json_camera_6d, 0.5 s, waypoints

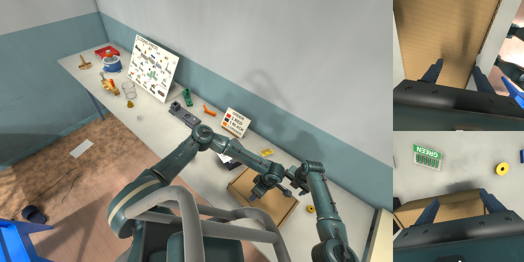R 457 263 864, 5 56 82, 68 59 -44, 92. L 280 286 826, -5 63 78, -74 50 -45, 69. Base. Camera 931, 4 -63 -78
{"right": {"position": [0.457, 0.263, 0.864], "rotation": [0.732, -0.582, 0.355, 0.680, 0.587, -0.440], "gripper": 0.092}, "left": {"position": [0.280, 0.286, 0.826], "rotation": [0.666, 0.599, -0.445, -0.745, 0.497, -0.446], "gripper": 0.069}, "base": [0.000, 0.000, 0.000]}

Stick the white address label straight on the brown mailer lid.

{"right": {"position": [0.409, 0.296, 0.803], "rotation": [0.743, -0.521, 0.421, 0.669, 0.592, -0.449], "gripper": 0.030}, "left": {"position": [0.198, 0.219, 0.873], "rotation": [0.662, 0.614, -0.430, -0.722, 0.677, -0.144], "gripper": 0.043}, "base": [0.000, 0.000, 0.000]}
